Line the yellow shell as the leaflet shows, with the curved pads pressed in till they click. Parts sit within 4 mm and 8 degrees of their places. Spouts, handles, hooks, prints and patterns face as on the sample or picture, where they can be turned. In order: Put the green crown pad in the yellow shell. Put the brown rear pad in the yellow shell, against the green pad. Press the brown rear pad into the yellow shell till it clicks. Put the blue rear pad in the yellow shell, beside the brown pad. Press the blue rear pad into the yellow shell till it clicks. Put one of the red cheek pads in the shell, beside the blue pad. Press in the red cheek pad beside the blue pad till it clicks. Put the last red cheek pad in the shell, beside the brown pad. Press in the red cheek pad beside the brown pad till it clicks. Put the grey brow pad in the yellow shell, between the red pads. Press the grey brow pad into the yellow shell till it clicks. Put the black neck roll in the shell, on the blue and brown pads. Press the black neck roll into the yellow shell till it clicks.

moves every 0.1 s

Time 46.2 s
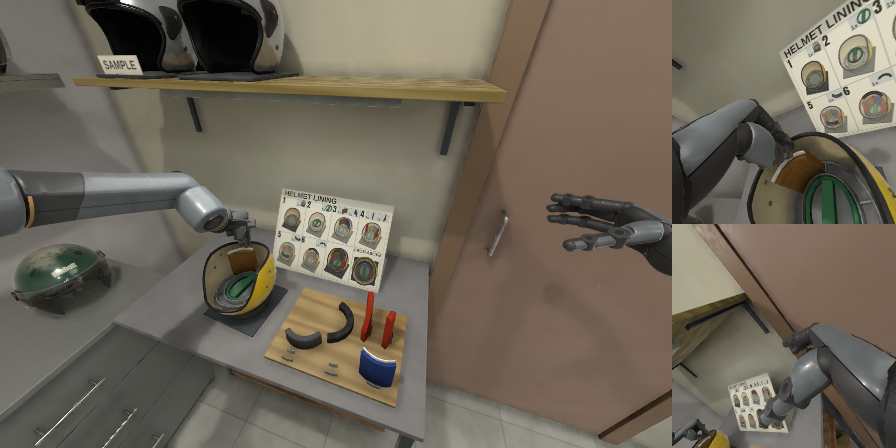C534 R596559335413524544543490590096t517487622i529606623m506607625r482607621e605612229 L436611389499599512505512401000t517458623i524449625m506454622r487459563e400529287

Lt501493498i500504498m500499501
Lt501489496i500506497m500501500r500500499
Lr500500498
Lt500497499i500502499m500496502r500500497
Lt499501500i500499500m500494503
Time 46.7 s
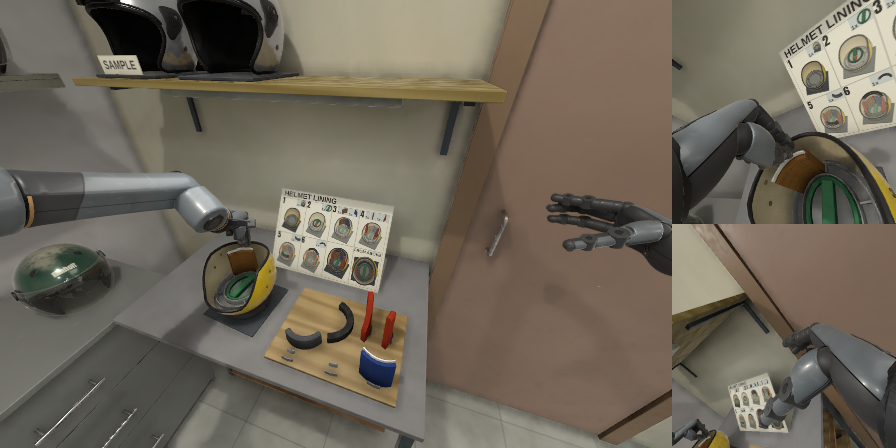C534 R596559335413524544543490590096t517487622i529606624m506607625r482607621e605612228 L436611389499599512505512401000t517458623i524449625m506455622r487459562e400529287

Lt499502500r500499500
Lt499501499m500495502r500500502
Lr500500503
Lt500498499i500499500m500499500
Lt501497499i500499500m500501500r500500499
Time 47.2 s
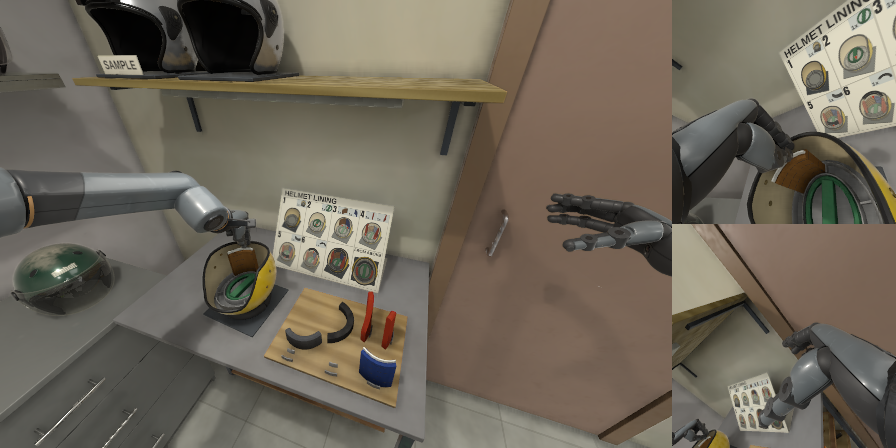C534 R596559335413524544543490590096t517487622i529606623m506607625r482607621e605612228 L436611389499599512505512401000t515461623i524450625m506449624r487459563e400529287

L500500498499500500500
L500500497498500500500
L500501497498500500500
L500504498i500498500m500501499
